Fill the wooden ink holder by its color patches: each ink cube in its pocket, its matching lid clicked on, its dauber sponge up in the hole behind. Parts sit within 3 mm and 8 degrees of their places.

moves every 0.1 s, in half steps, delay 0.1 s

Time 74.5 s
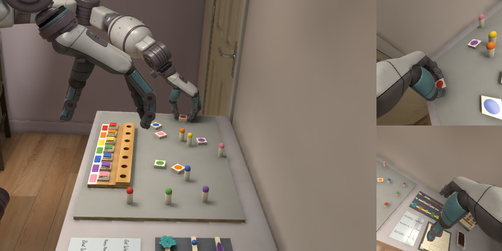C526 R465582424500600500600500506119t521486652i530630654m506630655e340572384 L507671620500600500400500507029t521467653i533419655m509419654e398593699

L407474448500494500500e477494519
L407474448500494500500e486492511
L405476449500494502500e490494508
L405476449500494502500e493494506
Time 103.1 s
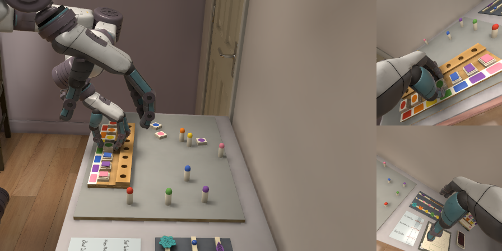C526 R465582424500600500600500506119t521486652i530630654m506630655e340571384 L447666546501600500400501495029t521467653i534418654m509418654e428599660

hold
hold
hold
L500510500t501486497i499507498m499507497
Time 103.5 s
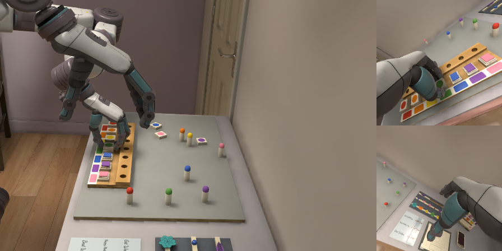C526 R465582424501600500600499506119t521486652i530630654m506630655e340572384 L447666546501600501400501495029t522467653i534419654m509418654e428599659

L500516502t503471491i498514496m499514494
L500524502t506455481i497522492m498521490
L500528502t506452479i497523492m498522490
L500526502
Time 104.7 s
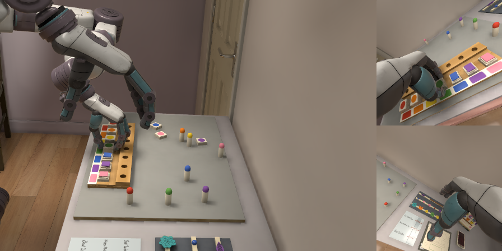C526 R465582424500600500600500506119t521486652i530630654m506630655e340572384 L447667546501600501400501495030t521468653i533419654m509418654e428599659

Lt500499500i500499500
Lt500502499i500497500m500497499
L500498500t500505499i500494500m500494500
L500488500t500506500m500493501
L502476502t500503501i500497501m500497502
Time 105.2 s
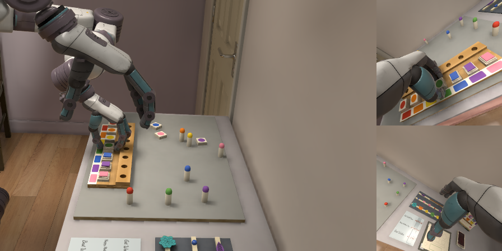C526 R465582424501600500600500506119t521486652i530630654m506630655e340572384 L447667546501600501400501495036t521470652i533414654m509414653e428599659

L512468516500506500500t500500501i500500501m500500501
L522468534500514500500
L537476560500524500500e456468583
L552488579500530500500e439464607
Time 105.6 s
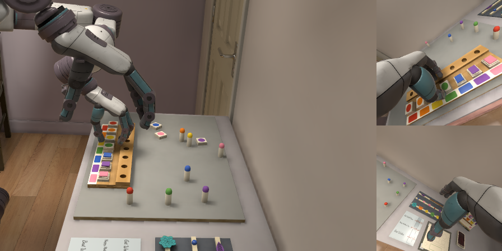C526 R465582424501600500600499506119t521486652i530630654m506630655e340572384 L449662549501600501400501500041t521473653i533412655m509411654e426595665

L558498590500534500500e427470610
L560500591498536500500e420480605
L558504592498536500500e421486590
L561508593498536500500e425484579
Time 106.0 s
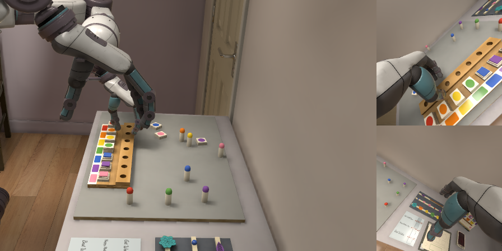C526 R465582424501600500600499506119t521486652i530630654m506630655e340572384 L460660567501600501403501524041t521473653i533412655m509412654e412589686

L561516593498536500500
L558524592498534500500
L558526588500534500500
L554524582500532498500e465488528
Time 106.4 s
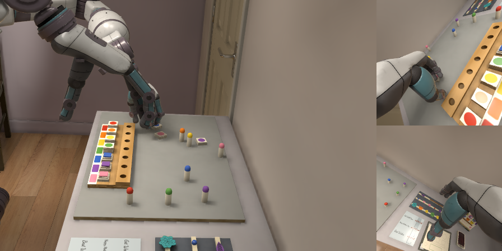C526 R465582424501600500600499506119t521486652i530630654m506630655e340572384 L473663586501600500412500548041t521473653i533412655m509412654e398587700

L542518563498524500500
L527514539498514502500
L512508518500506502500
L504502507
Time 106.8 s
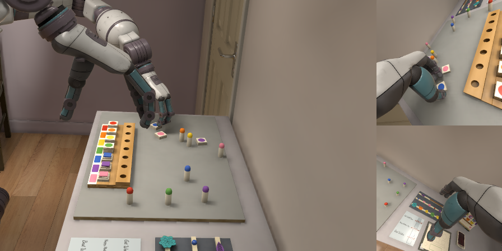C526 R465582424501600500600499506119t521486652i530630654m506630655e340572384 L482667599500600499422501563041t521473653i533412655m509412654e393585704

hold
hold
hold
hold
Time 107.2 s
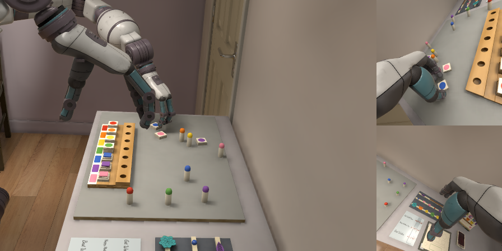C526 R465582424501600500600499506119t521486652i530630654m506630655e340572384 L482667600500600500423500564041t521473653i533412655m509412654e393585704

L500514498500502502500
L500526498
L500528500
L500518500
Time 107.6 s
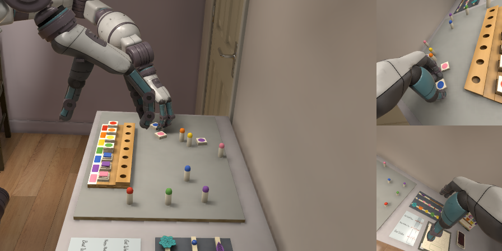C526 R465582424500600500600500506119t521486652i530630654m506630655e340572384 L482671600499600500423499564041t521473653i533412655m509412654e394586703

L500508500
hold
Li501499500
Lt500499500
Lt500498500i500502500m500502500
Lt500494500i500506500m500505500
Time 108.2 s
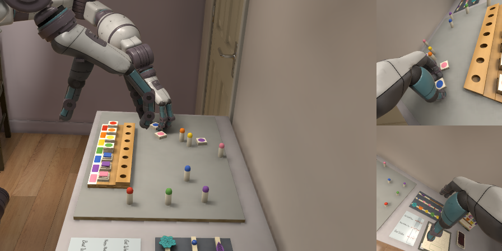C526 R465582424501600500600499506119t521486652i530630654m506630655e340572384 L482672600499600500423499564041t521473653i534412655m509412654e394587703

Lt500491500i500510500m500508500
Lt500488500i500507500m500510500
Lt500494499i500506499m500505500
Lt501496498i500503499m500500499
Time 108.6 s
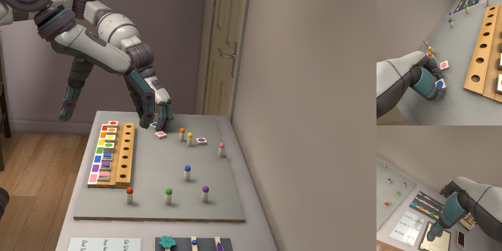C526 R465582424501600500600499506119t521486652i530630654m506630655e340572384 L482672600499600500423499564030t521469654i534419655m509419655e394587703

Lt501493498i499504499m500502498
Lt501488497i499505498m500503498
L500504498t501487498i499505499m500504499
L493494487500496500500
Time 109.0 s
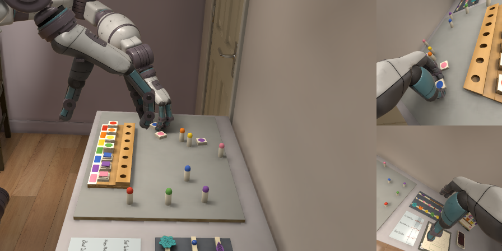C526 R465582424501600500600499506119t521486652i530630654m506630655e340572384 L482672600499600500423499564029t521469653i534420654m509419654e394587703

L486482470500490498500t502488498
L474468446500484498500e517490486
L464458426500478500500e528490478
L460452417502474500500e540488467
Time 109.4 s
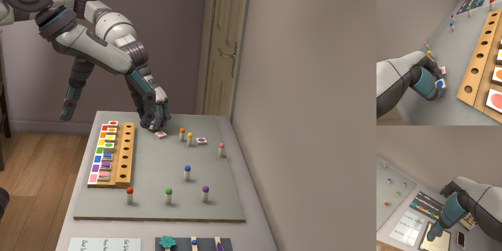C526 R465582424500600500600500506119t521486652i530630654m506630655e340571384 L478668592499600500418500557029t521468653i534419655m509419655e396586702

L460456417502474500500e545490462
L458470417500474500500e550496455
L458482417500474500500
L460492417500474500500
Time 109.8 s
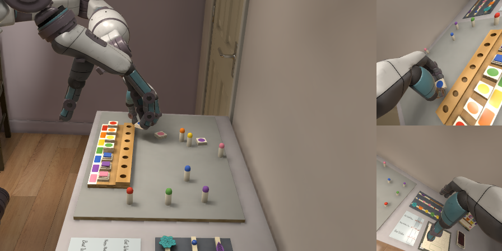C526 R465582424500600500600500506119t521486652i530630654m506630655e340571384 L469660574500600500408500540029t521468653i534419655m509419655e405585694

L460498417500474500500
L458500417500474500500e563512419
L458500417500474500500e563508411
L457500415500474500500e563510401
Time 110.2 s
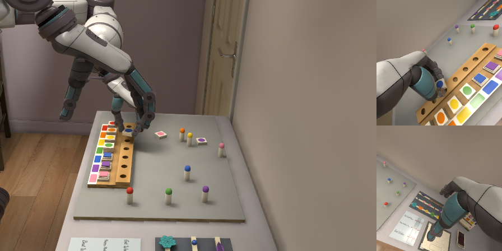C526 R465582424500600500600500506119t521486652i530630654m506630655e340571384 L460659557500600500402500522029t521468653i534419655m510419655e417588680

L458504417502474502500e560516397
L461510420502476502500e553518395
L464518426500478500500e544522399
L471522443500482500500
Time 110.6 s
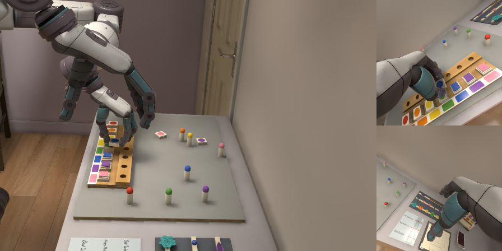C526 R465582424500600500600500506119t521486652i530630654m506630655e340571384 L452660540499600500400499503029t521468653i534419655m510419655e429591659

L482520463502488500500
L492512483
hold
hold
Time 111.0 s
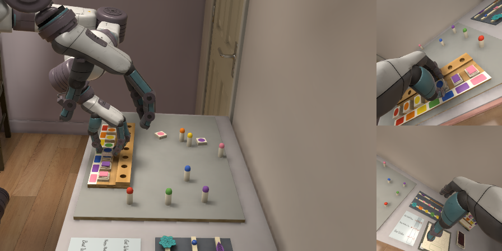C526 R465582424500600500600500506119t521486652i530630654m506630655e340571384 L448664533500600501400500496029t521468653i534419655m510419655e434595646

hold
L503502503490500508500
L506506507479498515500
L506508509482498512500
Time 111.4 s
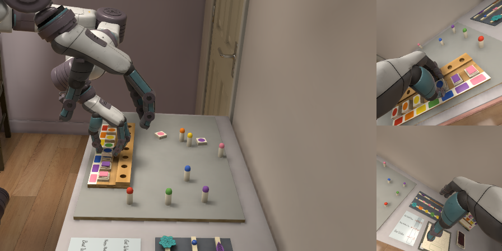C526 R465582424501600500600499506119t521486652i530630654m506630655e340572384 L448664533496600496400496496029t521468653i534419655m510419655e433596648

L501508504
L497506497
L494504493502500498500
L494504491512500489500e516486468
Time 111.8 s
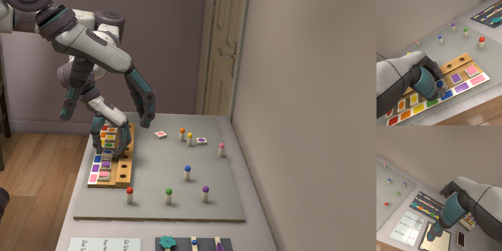C526 R465582424501600500600499506119t521486652i530630654m506630655e340572384 L448665533492599490400492495029t521468653i534419655m510419655e431600653

L494506493521500481500e523478446
L497508495516500486500t501490498i499506498m499505498
L500508498
hold
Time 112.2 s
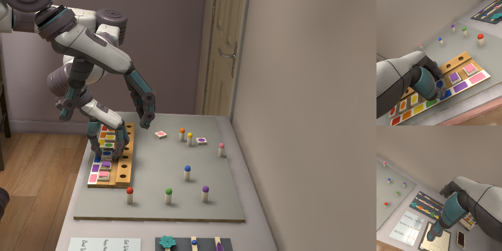C526 R465582424500600500600500506119t521486652i530630654m506630655e340571384 L448666532501600500400501495029t521468653i534420655m509419654e434597645

hold
hold
hold
L500510502t502485496i499508498m500506498
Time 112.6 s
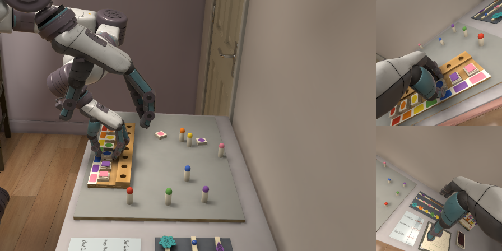C526 R465582424501600500600499506119t521486652i530630654m506630655e340572384 L448666532501600500400501495028t521468653i534420655m509419654e434597645

L500516502t503470491i498515496m499513495
L500522502t506454481i497523492m499521491
L500528502t506451479i497525491m499522490
L500528502t506451478
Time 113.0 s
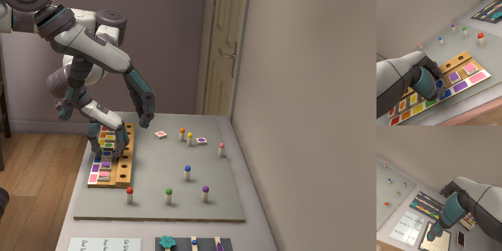C526 R465582424501600500600499506119t521486652i530630654m506630655e340572384 L448667532502600500400502495026t521466653i534420654m509420653e434598645

hold
hold
hold
L502514502t503474492i498513496m499511496
L502502502t501500500i500501500m500501500
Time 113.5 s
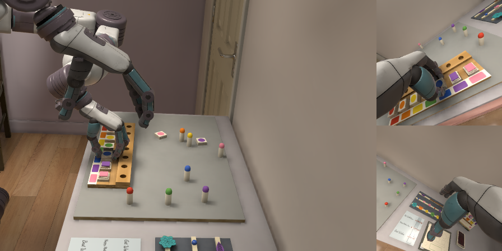C526 R464582424501600500600499506119t521486652i530630654m506630655e340572384 L448667533502600500400502495026t521466653i535420654m510420653e434598645

L502502500t500501500i500499500m500499500e502492498
L500502500
Lt500499500i500499500m500499500
Li500499500m500499500
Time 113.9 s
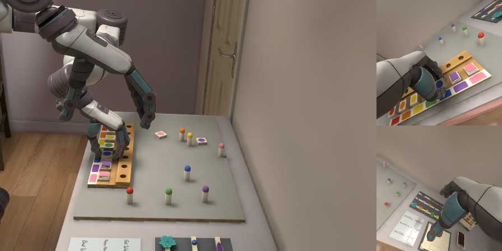C526 R465582424500600500600500506119t521486652i530630654m506630655e340571384 L448667533501600500400501495031t521469653i535419655m510418654e434597645

Lt500503500i500495500m500495500
L500498500t500505499i499492499m499492500
L500490500i499494500m499494501
L502478502500502500500t500501500i499498500m499498501
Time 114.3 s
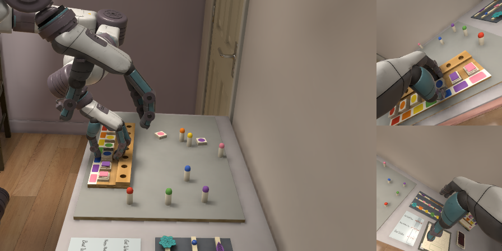C526 R465582424500600500600500506119t521486652i530630654m506630655e340572384 L448667533501600500400501495041t521473653i534412654m510412654e434597645

L514464507500508500500m500501500
L528454515500514500500m500501500
L547452527500524500500e482454559
L565454537500534500500e472452578
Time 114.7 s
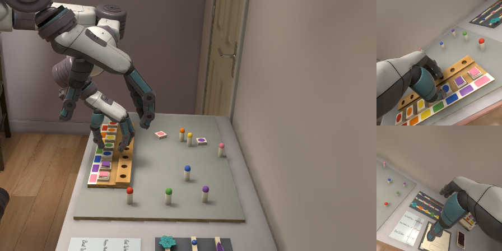C526 R465582424501600500600499506119t521486652i530630654m506630655e340572384 L452659535501600500400501503042t521473653i534412654m509411654e433593649

L573464544500538500500e465464583
L575478545498540500500e461480578
L575492543498540500500e464486569
L575498543498540500500e466490560
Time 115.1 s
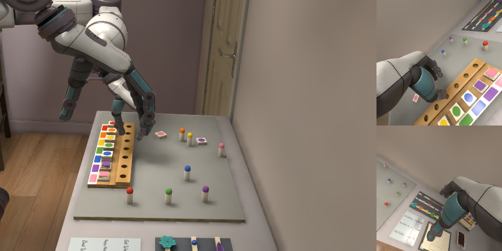C526 R465582424501600500600499506119t521486652i530630654m506630655e340572384 L467653543501600500405501530041t521473653i534412654m509411654e427585664

L575502543498540500500e471494547
L577502543498540498500e475494538
L575502543498540498500e480494531
L575500545498540500500e486494521
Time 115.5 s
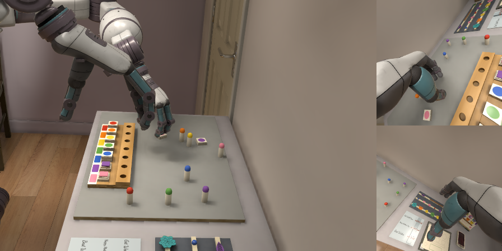C526 R465582424501600500600499506119t521486652i530630654m506630655e340572384 L483653552501600500417501556041t521473653i534412654m509411654e421583674

L575502543498540500500e492500512
L577500543498538500500
L577502543500538498500
L575504543500540498500
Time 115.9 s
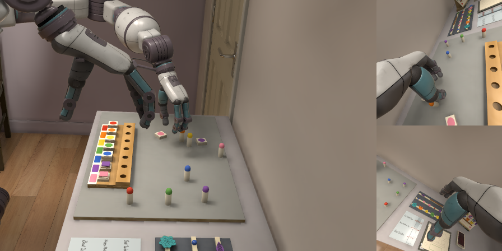C526 R465582424501600500600499506119t521486652i530630654m506630655e340572384 L498653561500600499437501578041t521473653i534412654m509411654e419582677

L575514543500540500500
L572530542500540500500
L570552538500538500500e524556452
L565566537502536500500e526554441
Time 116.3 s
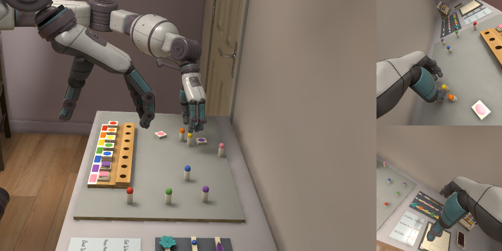C526 R465582424501600500600499506119t521486652i530630654m506630655e340572384 L514657570500600498462502593041t521473653i534412654m509411654e422592672

L551558528504526499500e523540446
L532542516504518499500e519524457
L514518507
L502504502
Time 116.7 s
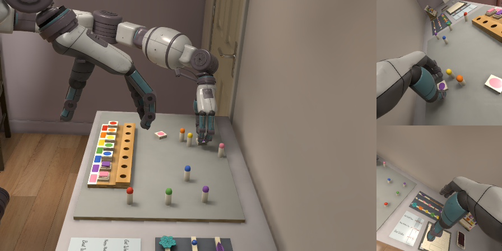C526 R465582424500600500600500506119t521486652i530630654m506630655e340571384 L524668575499600499479501598041t521473653i534412654m509411654e427601661

L500498502
L500500502502500500500
hold
L500502500
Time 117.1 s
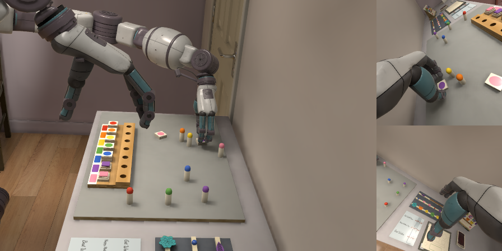C526 R465582424501600500600499506119t521486652i530630654m506630655e340572384 L524668575500600500479500598041t521473653i534412654m509411654e428601660

L502512498
L502522500
L502524500
L500518500
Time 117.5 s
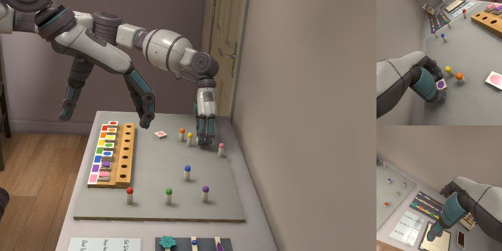C526 R465582424501600500600499506119t521486652i530630654m506630655e340572384 L524671575500600500479500598041t521473653i534412654m509411654e428602659

L500510500
hold
hold
hold
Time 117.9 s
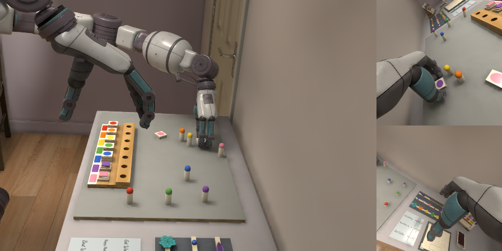C526 R465582424501600500600499506119t521486652i530630654m506630655e340572384 L524672575500600500479500598041t521473653i534412654m509411654e428603659

Lt500499500i500501500m500502500
Lt500495500i500504500m500505500
Lt500492500i500508500m500508500
Lt500489500i500510500m500510500
L500504498500500500500t500489500i500504500m500505500
Lt500497499i499500500m500500499
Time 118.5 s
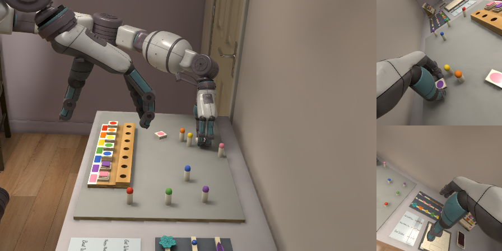C526 R465582424501600500600499506119t521486652i530630654m506630655e340572384 L524672575500600500479500598031t521470654i534419655m509419655e428603659

Lt501494498i499501499m500502498
Lt501490497i499504499m499504498
L500500498t501488497
L500484498i500504499
